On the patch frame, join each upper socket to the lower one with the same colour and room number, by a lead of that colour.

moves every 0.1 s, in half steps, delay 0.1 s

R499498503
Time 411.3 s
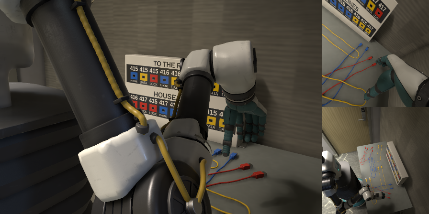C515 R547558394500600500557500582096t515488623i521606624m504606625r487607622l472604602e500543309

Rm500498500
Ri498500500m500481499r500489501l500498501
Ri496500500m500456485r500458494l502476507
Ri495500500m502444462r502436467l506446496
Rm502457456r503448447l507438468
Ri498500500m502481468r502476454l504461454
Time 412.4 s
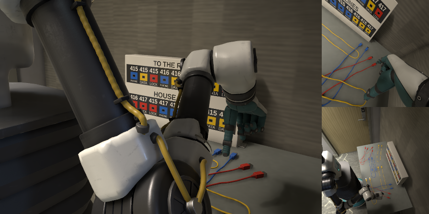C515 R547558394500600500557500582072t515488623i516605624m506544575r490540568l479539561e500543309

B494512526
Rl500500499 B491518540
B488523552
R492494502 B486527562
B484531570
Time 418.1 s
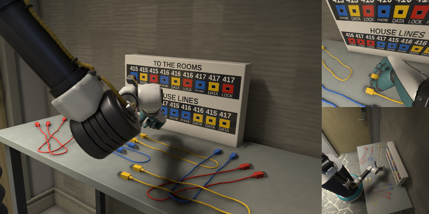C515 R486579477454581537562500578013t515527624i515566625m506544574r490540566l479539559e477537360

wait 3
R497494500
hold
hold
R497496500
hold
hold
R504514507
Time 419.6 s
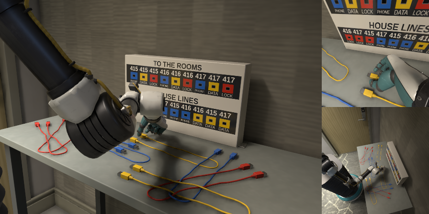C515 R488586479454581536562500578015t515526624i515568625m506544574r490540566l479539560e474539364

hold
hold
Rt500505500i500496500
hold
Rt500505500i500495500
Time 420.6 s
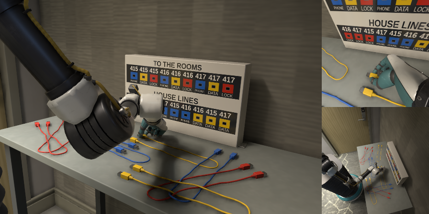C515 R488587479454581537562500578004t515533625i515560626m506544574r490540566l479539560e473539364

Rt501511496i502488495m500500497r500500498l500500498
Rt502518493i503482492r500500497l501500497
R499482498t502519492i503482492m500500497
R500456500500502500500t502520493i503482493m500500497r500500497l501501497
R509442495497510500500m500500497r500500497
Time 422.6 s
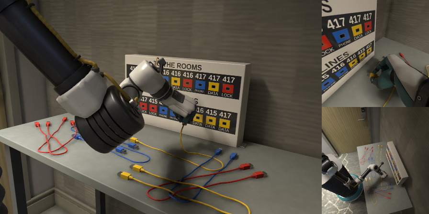C515 R525566460515584552595502468002t515534624i516558625m507545562r490542556l478542551e479535363

R553496498505546493500
R548504518503532495500
R536506528502516496500
R521506526
R510504518500500500500
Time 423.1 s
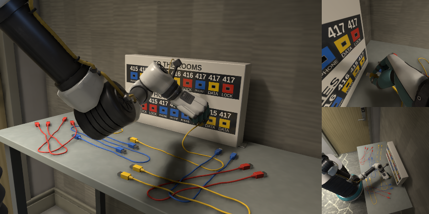C515 R538567462533582547582500443002t515534624i516558625m507545562r490542556l478542551e474535377

R503502510
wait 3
R499496498
hold
R500494497
hold
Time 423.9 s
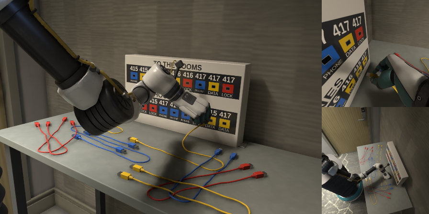C515 R539568464533582547582500443002t515534624i516558625m507545562r490542556l478542551e472535381

hold
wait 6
R508500509
R516502520501500502500
R521502526
R520500525501500502500
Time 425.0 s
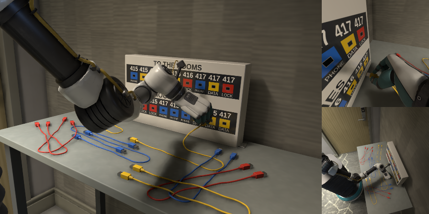C515 R541568466532582548582501443002t515534624i516558625m507545562r490542556l478542551e472534384

R514498517
R506496508
R503496503
R501496502t503519493r500501500
R501496504501504502500
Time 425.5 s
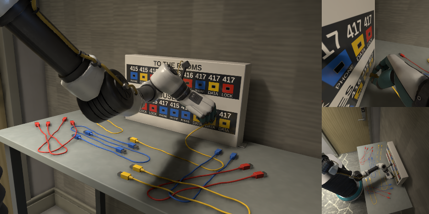C515 R544569471532582548582502443002t515534624i516558625m507545562r490542556l478542551e471531390

R499496506501506502500
R498494504501506502500
hold
R498498501500500500500
hold
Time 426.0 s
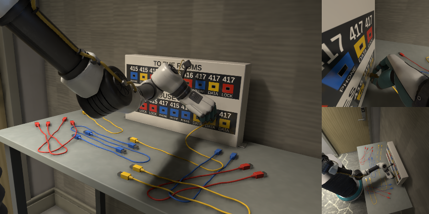C515 R545569471532582547580503440002t515534624i516558625m507545562r490543556l478542551e470530393

hold
hold
R499496506501508502500
R500496513501514504500
R501496514501512504500
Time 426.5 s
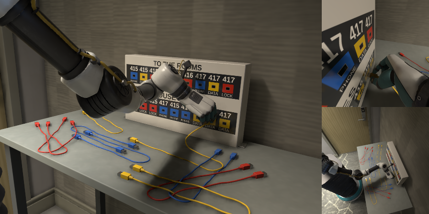C515 R545569472533582547579503439002t514534624i516558625m507545562r490543556l478542551e470529394

R503496513
hold
R502498509
Rt505519494
hold
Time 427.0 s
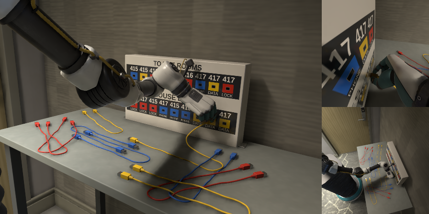C515 R545568473534583545576504435002t514535624i516559625m507545562r490543556l478542551e468526399

hold
R499500506t503509497i501490497
R497500503t500500499i500499500
R493500495t500498500i500502500
R489502486t500496500i500504500
R485502479
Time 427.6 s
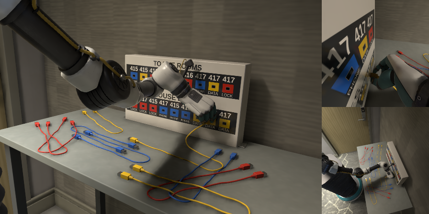C515 R545569473534583545576505435005t514533624i515561626m507545562r490543556l478542551e469527398

R484498474
R488494479m500499504r500498503l500499503
Rt501499501r500497504
Rm500499508r500498506l501498506
Ri499501500m500500505r500500504l500499504
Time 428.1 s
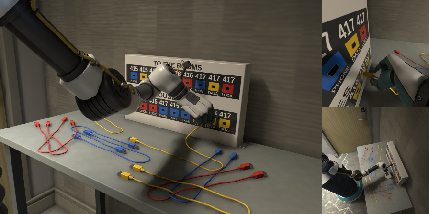C515 R542569469534583545576505435009t514530624i516564626m507544566r490541559l478541553e470531392

Rt501499500r500500503l500500503
Rm500500502r500500502l500500502
R497496497m500500502r500499503
Rt500506500i501494500m500500504r500500503l501499503
Rt500506500l501499502
Ri501493500
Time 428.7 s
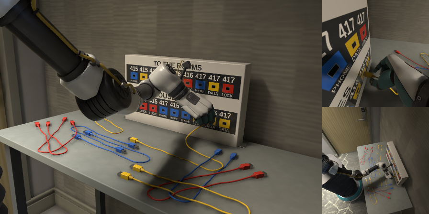C515 R542569469534583545576505435009t515530625i515564626m507544572r490540565l478540558e470531392

Rt500500499i500494500
Rt500499500i500494500
Rt500502499i500497499
Rt501509498i501494497m500500499r500500499l500500499
Rt501513497i501493497m500500497r500500497l501500497
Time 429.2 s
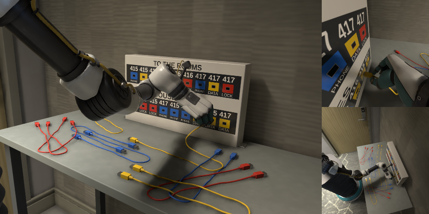C515 R542569469534583545576505435002t514532625i516556626m507544574r490540566l479539560e470531391

R498496501t501510498i501492497
R500496503t501505498i501495498m500500497r500500497
R501496504t501505499i501493498m500500497r500500497l500500498
R502496509t502505499m500500497l500500498
R502496512r500501498l500501498
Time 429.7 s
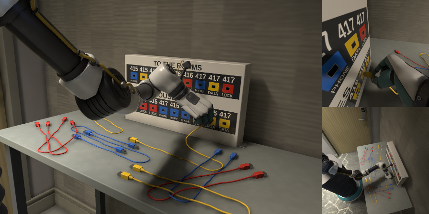C515 R543569469534583545576505435000t514537623i516555625m507544570r490540562l479539556e470530392

R503496516
R505498522i502492498r500501500l500501500
R504496527i501491497
R504498530t503505498i502492497m500500501l500500501
R503500529i501491497
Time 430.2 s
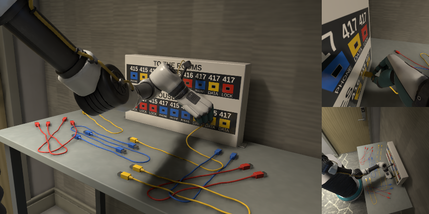C515 R543569470534583544575504434000t513538624i516556626m507544568r490541561l479540555e469529395

R503498529
hold
R504500527
hold
R503500526
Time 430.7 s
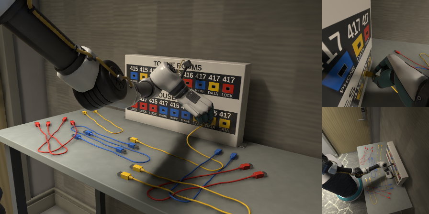C515 R543569471534583543575504434000t512540622i515559626m507544569r490541561l478540555e468527398

hold
R504500517t504504500i502487496
R501500507t505505499i503484495m500500499
R496500495t508506499i503482494r500500499l500500499
R495500491
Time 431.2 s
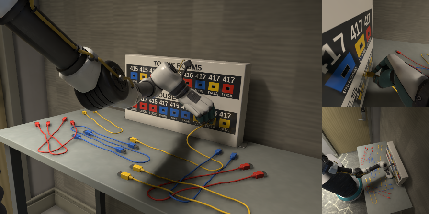C515 R544569471534583544575504434000t508541622i515561627m507544569r490541561l478540555e468528397

R494500492t506509498i503481494m500500498r500501498
R494500492t505511497i503481494l501500499
Rt504510497m500500498l501501499
Rt502505499i502491497
Rm500500501r500500501
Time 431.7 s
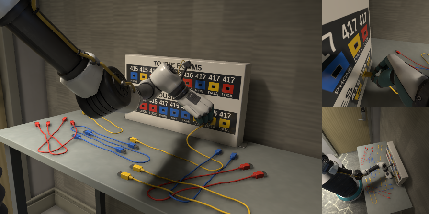C515 R543569470534583545576505435000t514539624i516555626m507544567r490542559l479540554e470530393

Ri501491497r500499501l500499501
hold
R497496500t501505499i501493498m500500502r500499502l500500501
R497492500t501498500i500501499l500500502
R496486498t501490500i499509499m499500505r500499505l500500503
R493476495t501488500i499512499m499500505r500499505
R495474494t501488500i499512500m500499504r500499503
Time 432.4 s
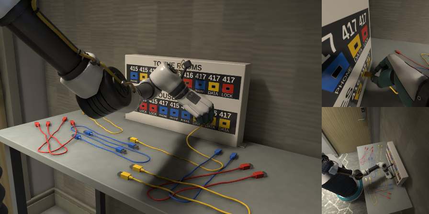C515 R543569470534583545576505435000t514536624i516557625m507544570r490541562l478540556e470530393

R495480494t500494500i499506500m500500502r500500502l500500502
R496486495t500498500
hold
Rl501499501
hold
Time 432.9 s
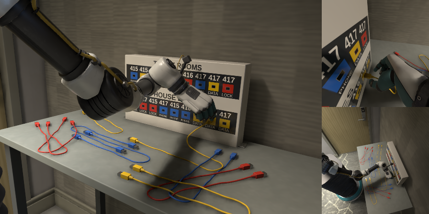C515 R542565469534583545576505435015t515525624i515568625m506544574r490540566l478540559e471530391

hold
R487482487500498500500
R474468477500492500500
R458458480499476498500
R446462490496460498500
R436480501495450497500
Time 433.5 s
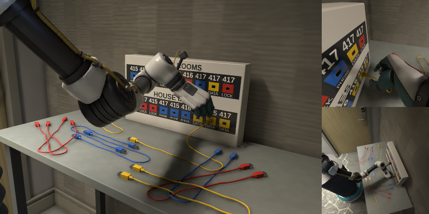C515 R538560466531583547580504441015t515526624i515568625m506544574r490540567l479539560e474532384

R433498506494444499500
R432514509496442501500
R434520510497442503500
R432528509497444503500
R429528508497442503500
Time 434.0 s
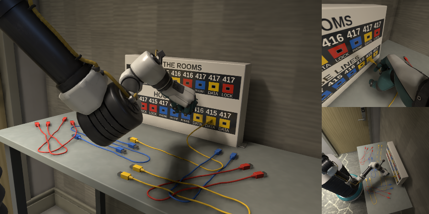C515 R521561468507585553599502484015t515526624i515568625m506544574r490540567l479539560e478535368

R429530508498442504500
R431530507500442503500
R429530504501442504500
R427530503503442503500
R426532501505442503500
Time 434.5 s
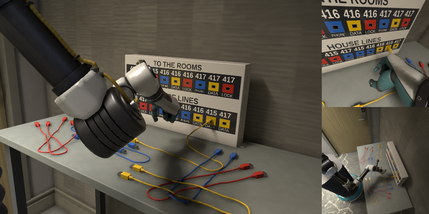C515 R502569470479585548594504534015t515525624i515568625m506544574r490540567l479539560e480535357

R426532501508444504500
R432530499510450502500
R441524497508458501500
R459516497507472499500
R474508500506484501500
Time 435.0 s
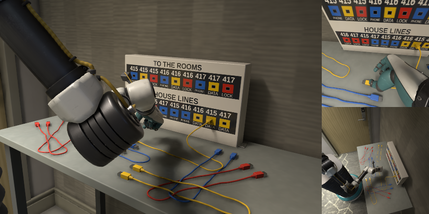C515 R484577469458582538569502572015t515526624i515568625m506544574r490540567l479539560e479536352

R484504500503492500500
R489502499501494502500
hold
R497500500
R497498500
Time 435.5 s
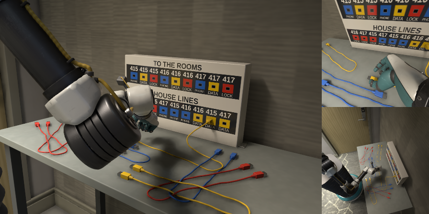C515 R480579469454581537562500578015t515526624i515568625m506544574r490540567l479539560e478537351

hold
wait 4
R497498503
hold
hold
R497498500
